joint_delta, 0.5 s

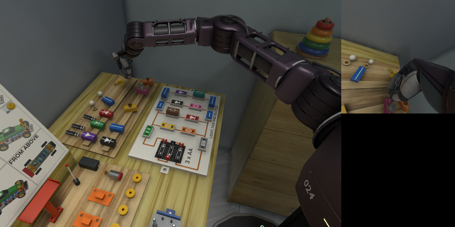R joints 103 67 -109 68 65 -65 62, 541 -541 122, 0 0 -100, 59 -81 0, 27, tips 12 11 104, 12 65 105, 6 38 53, -9 35 47, -18 35 43. Torso joints 563. Base. Camera 399 141 568, -4 -72 -70, -100 4 2

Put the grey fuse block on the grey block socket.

R500500500501499499501485t501513498i501487498m500500500r500500500l500500500 B506606422
